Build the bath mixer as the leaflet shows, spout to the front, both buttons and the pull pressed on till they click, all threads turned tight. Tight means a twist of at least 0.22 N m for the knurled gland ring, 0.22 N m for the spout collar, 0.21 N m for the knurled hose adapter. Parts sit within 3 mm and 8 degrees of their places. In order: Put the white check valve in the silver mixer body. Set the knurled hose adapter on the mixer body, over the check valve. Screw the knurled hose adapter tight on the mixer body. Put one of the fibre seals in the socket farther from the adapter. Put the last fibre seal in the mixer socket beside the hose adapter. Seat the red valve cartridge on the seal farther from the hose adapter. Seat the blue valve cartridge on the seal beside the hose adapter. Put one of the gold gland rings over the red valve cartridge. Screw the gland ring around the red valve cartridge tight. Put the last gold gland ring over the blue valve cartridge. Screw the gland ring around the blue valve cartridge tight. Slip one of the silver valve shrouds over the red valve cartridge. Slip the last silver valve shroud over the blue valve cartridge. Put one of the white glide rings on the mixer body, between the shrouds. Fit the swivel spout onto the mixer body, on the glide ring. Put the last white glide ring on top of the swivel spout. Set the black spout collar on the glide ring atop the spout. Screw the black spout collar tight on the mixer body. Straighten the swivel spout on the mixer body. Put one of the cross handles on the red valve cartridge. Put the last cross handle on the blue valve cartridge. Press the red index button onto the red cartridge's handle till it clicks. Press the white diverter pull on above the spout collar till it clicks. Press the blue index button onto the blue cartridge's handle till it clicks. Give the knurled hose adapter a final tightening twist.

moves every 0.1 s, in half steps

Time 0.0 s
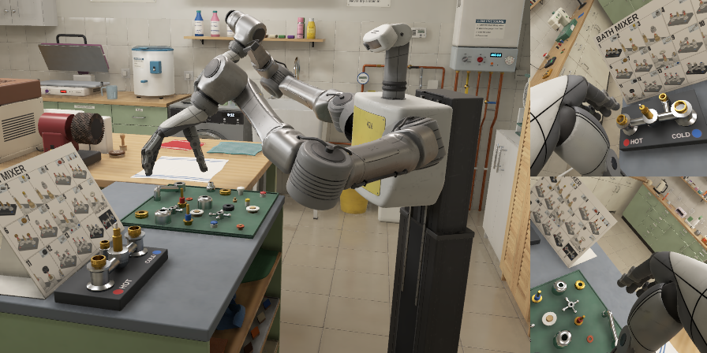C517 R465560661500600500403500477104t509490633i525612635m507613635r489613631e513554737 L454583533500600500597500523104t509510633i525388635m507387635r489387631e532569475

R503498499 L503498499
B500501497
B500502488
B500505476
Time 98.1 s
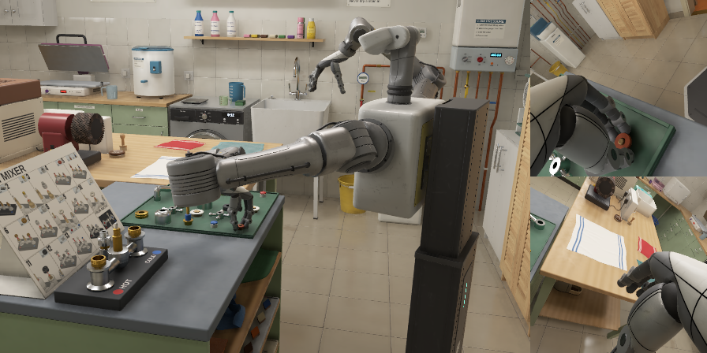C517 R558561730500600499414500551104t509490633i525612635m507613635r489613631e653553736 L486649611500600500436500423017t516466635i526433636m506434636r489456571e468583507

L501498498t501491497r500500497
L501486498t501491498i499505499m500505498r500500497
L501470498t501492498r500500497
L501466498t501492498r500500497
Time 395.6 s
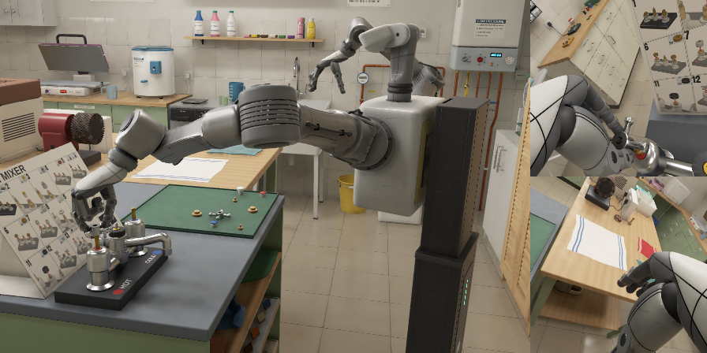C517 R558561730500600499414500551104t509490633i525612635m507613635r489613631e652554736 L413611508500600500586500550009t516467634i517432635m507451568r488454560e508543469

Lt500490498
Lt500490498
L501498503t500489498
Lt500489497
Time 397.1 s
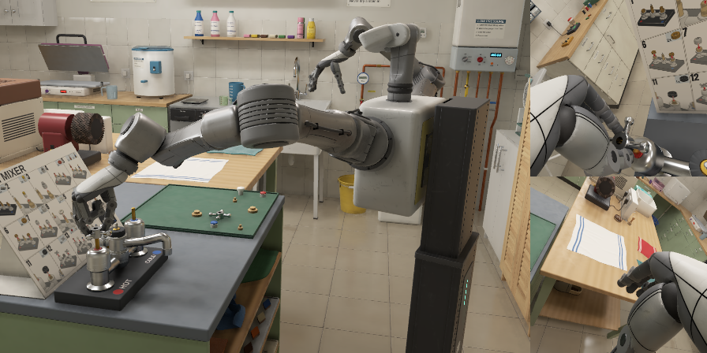C517 R558561730500600499414500551104t509490633i525612635m507613635r489613631e652554736 L413613509500600500586500550009t516467634i517433635m507451568r488454560e507543469

Lt500489497
L503500499t500489497
L503510499t500489497
L503520499t500489497
L503524499t500489497
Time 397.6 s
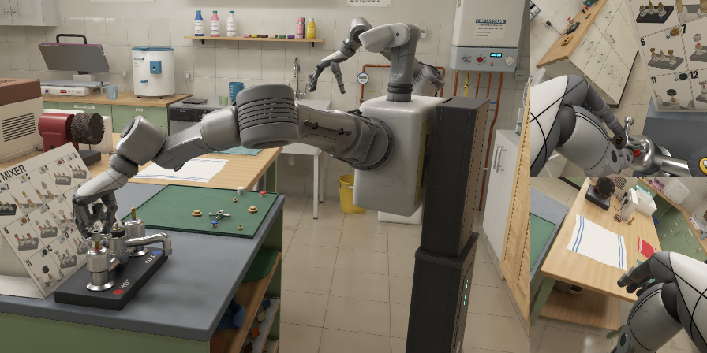C517 R558561730500600499414500551104t509490633i525612635m507613635r489613631e652554736 L414615509500600500586500550009t516467634i517432635m507451568r488454560e507543470

L501522498t500489497
L501516498t500489497
L503512499t500492498i502508498
Lt500497499i500503499
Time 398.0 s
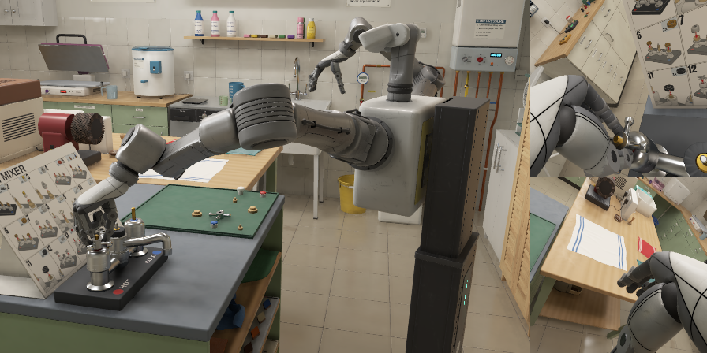C517 R558561730500600499414500551104t509490633i525612635m507613635r489613631e652554736 L414619508500600500586500550009t516468634i517432635m507451568r488454560e506543470

Lt500501500i499500500
Li500499500
Li500499500
Lt500501500i500499500
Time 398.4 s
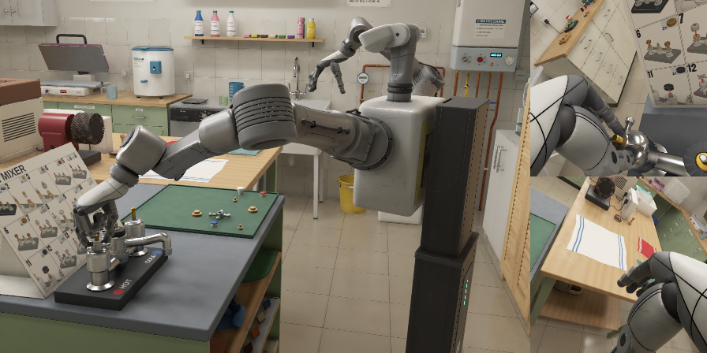C517 R558561730500600499414500551104t509490633i525612635m507613635r489613631e652554736 L414620508500600500586500550012t515469634i517431635m507451568r488454560e506543470

Lt500503500i500497500
Lt499505500i500495500m500501503r500501503
Lm500500505r500501506
Lt500502500m500500506r500501507
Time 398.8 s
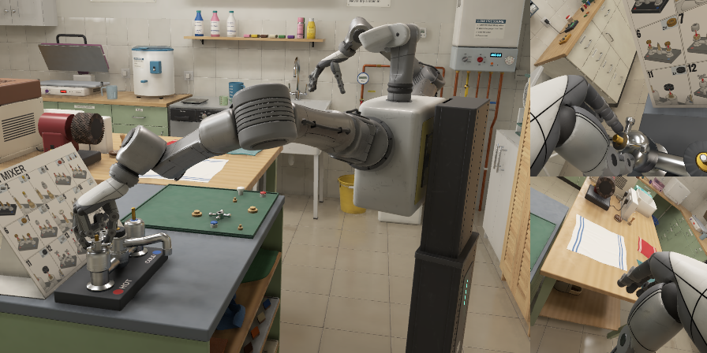C517 R558561730500600499414500551104t509490633i525612635m507613635r489613631e652554736 L414620508500600500586500550018t515474634i517426635m507452571r488455563e506543470

Lm500500507r501501506
Lm500500503r501501505
Lm500500502r501501503
Lm500500502r500501502
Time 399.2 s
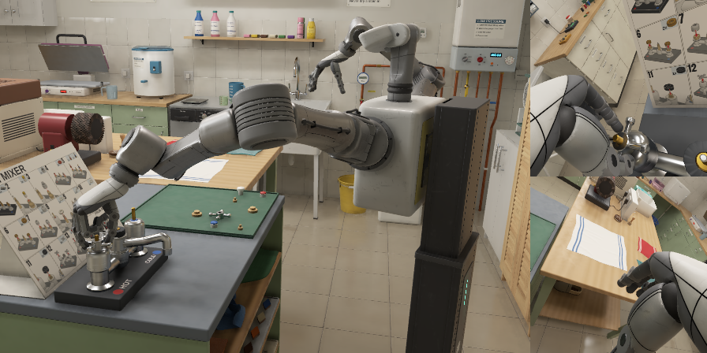C517 R558561730500600499414500551104t509490633i525612635m507613635r489613631e652554736 L414620508500600500586500550019t515474634i517425635m507452577r490456571e506543470

hold
L502494501m500500502
L502470501m500500502
L501440503500504500500
L501416517500512500500m500500502
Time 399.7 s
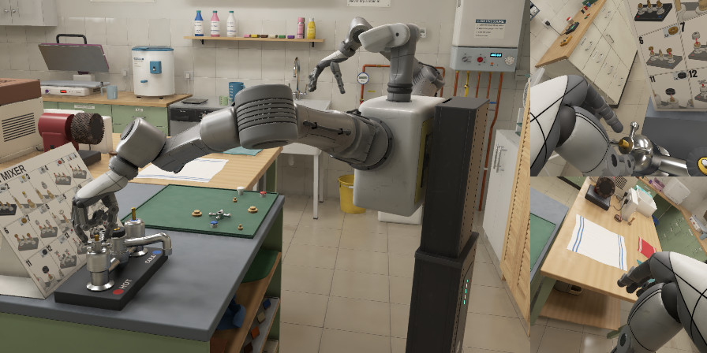C517 R558561730500600499414501551104t509490633i525612635m507613635r489613631e652554736 L413614509500600500587500549019t515474634i517425635m507453579r489457571e507543469

L501410538500520500500
L496434568500536500500
L492464591500550500500
L489494603500558500500
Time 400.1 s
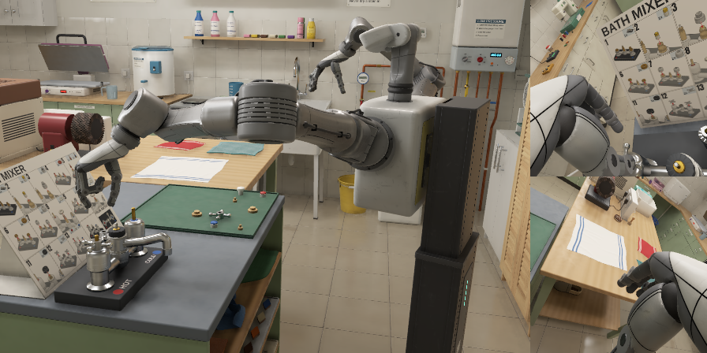C517 R558561730500600499414500551104t509490633i525612635m507613635r489613631e652554736 L412600522500600500597500526019t515474634i517425635m507453580r489457571e506541471

L491516604500560500500
L495526605502560501500
L498528604502560501500e460488535
L502528604502562501500e457486540
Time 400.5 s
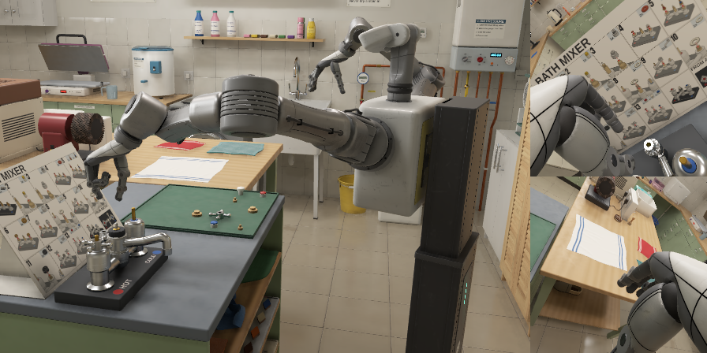C517 R558561730500600499414500551104t509490633i525612635m507613635r489613631e652554736 L411605545500600499598500481019t515474634i517425635m507453580r489457571e498539477

L509528606502562501500e456490541
L517530604503564499500e458490542
L522530602503566499500
L528530601503566499500
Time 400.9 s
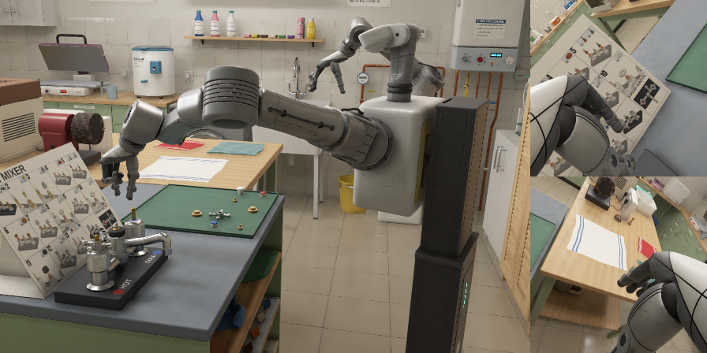C517 R558561730500600499414500551104t509490633i525612635m507613635r489613631e652554736 L414611568500600499579499438019t515474634i517425635m507453580r489457571e489537486

L534532598503566499500
L541532595503566499500
L546532593502566501500
L555532591502566501500e453508565
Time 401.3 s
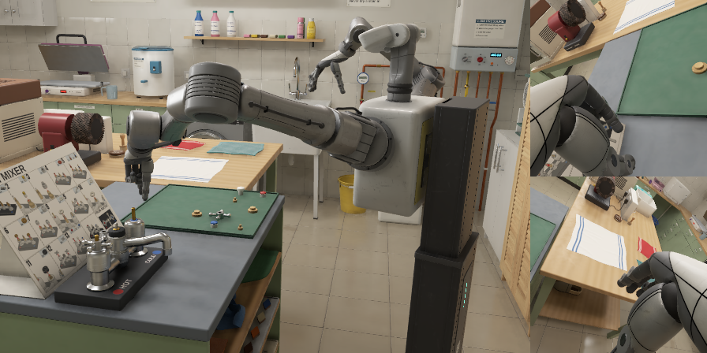C517 R558561730500600499414500551104t509490633i525612635m507613635r489613631e652554736 L422618588500600500540500408019t515474634i517425635m507453580r489457571e479537498

L561532588501566498500
L565530582501566498500
L570530577501564498500
L577530574501562498500e462532563
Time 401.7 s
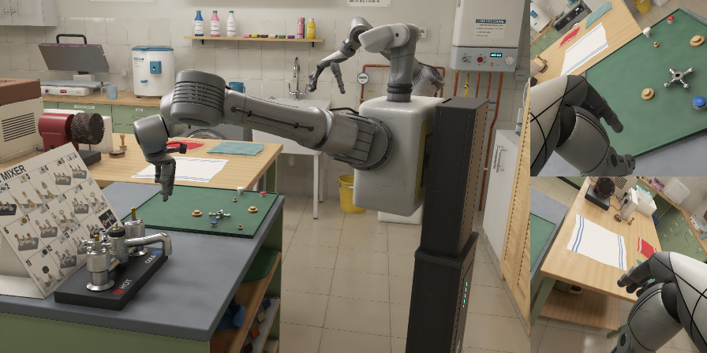C517 R558561730500600499414500551104t509490633i525612635m507613635r489613631e652554736 L435625607500600500492500400019t515474634i517425635m507453580r489457571e471542511

L580528569501560498500e464532567
L582528566500560500500e467536566
L586528563500560500500e469538570
L586528563501558498500e472536577
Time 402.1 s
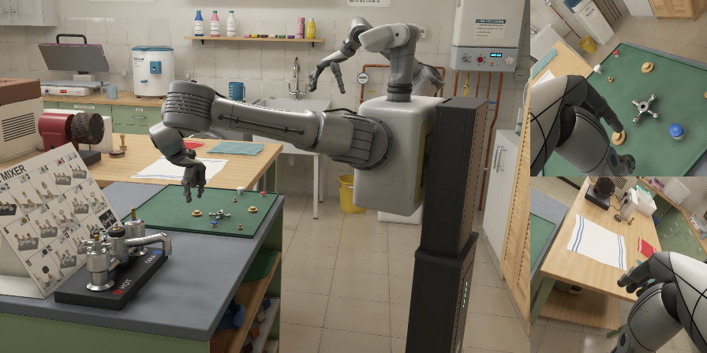C517 R558561730500600499414500551104t509490633i525612635m507613635r489613631e652554736 L453631622499600500450500414019t515474634i517425635m507453580r489457571e464548525

L582528561501556498500e475536583
L568524550501546498500e481532577
L551520535500534500500
L528510515500518500500
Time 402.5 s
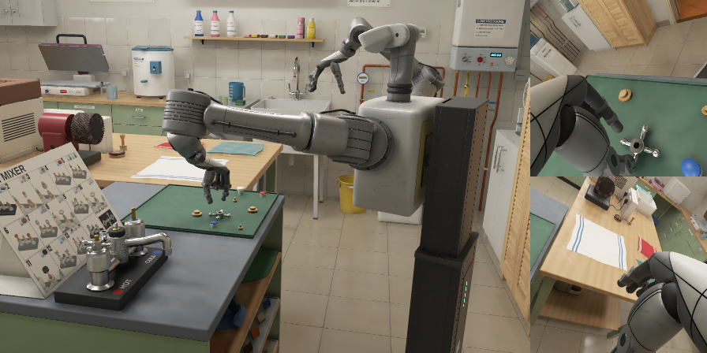C517 R558561730500600499414501551104t509490633i525612635m507613635r489613631e652554736 L467636633500600500423500436019t515474634i517425635m507453580r489457571e460554540

L509502501500506500500
hold
hold
hold
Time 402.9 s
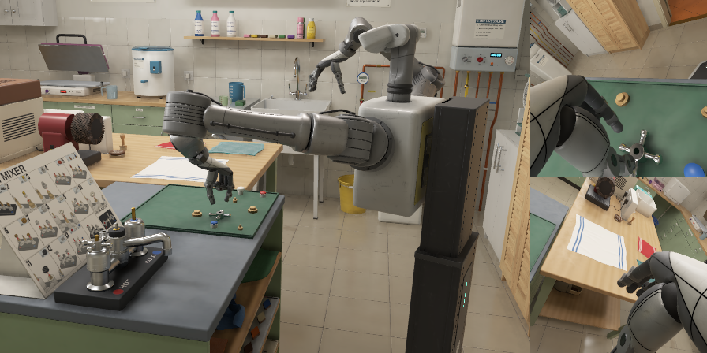C517 R558561730500600499414500551104t509490633i525612635m507613635r489613631e652554736 L468637634500600500421500438019t515474634i517425635m507453580r489457571e460555541

hold
hold
L500500496
hold
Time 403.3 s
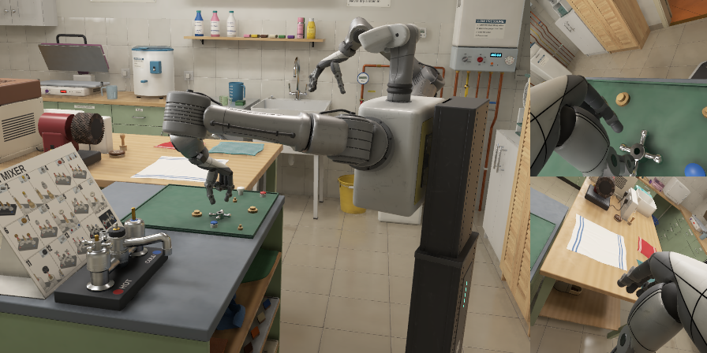C517 R558561730500600499414500551104t509490633i525612635m507613635r489613631e652554736 L468637634500600500421500438019t515474634i517425635m507453580r489457571e460555541

hold
hold
L501518498
L499540497500498500500
